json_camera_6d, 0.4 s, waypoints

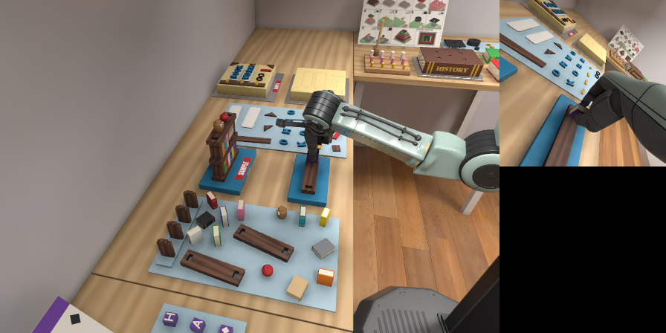R 193 -43 969, 6 74 67, 28 -66 70, 2, tips 19 41 148, 22 71 150, 8 54 76, -14 52 67. Camera 690, -3 -75 -66
{"arm": {"position": [0.193, -0.043, 0.969], "rotation": [-0.957, -0.148, 0.249, 0.283, -0.660, 0.696], "gripper": 0.002, "thumb": [0.019, 0.041, 0.148], "index": [0.022, 0.071, 0.150], "middle": [0.008, 0.054, 0.076], "ring": [-0.014, 0.052, 0.067]}}

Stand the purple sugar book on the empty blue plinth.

{"arm": {"position": [0.193, -0.037, 0.973], "rotation": [-0.956, -0.152, 0.249, 0.286, -0.656, 0.698], "gripper": 0.000, "thumb": [0.022, 0.053, 0.145], "index": [0.023, 0.061, 0.147], "middle": [0.008, 0.054, 0.076], "ring": [-0.014, 0.052, 0.067]}}
